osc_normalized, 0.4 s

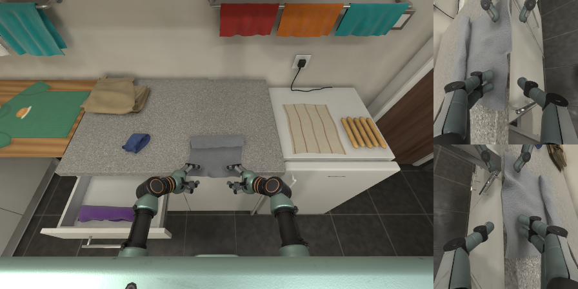R 466 -56 154, 48 61 -62, 79 0 62, 40, tips 0 -29 145, 12 28 146, -12 29 147. L 469 85 154, 51 -55 -66, -79 1 -61, 40, tips 0 29 145, 12 -28 147, -12 -28 146. Base. Head 0 56. Camera 123 0 912, 56 0 -83, 0 -100 0

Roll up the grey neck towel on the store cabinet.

[-0.007, 0.000, -0.001, 0.000, -0.016, 0.000, 0.38, 0.000, 0.000, 0.000, 0.000, 0.000, 0.000, 0.000, -0.006, -0.004, -0.009, 0.000, -0.006, 0.001, -0.022, 0.000, 0.37, 0.000, 0.000, 0.000, 0.000, 0.000, 0.000, 0.000, 0.007, 0.001, 0.000, 0.000, 0.000, 0.000, 0.000]
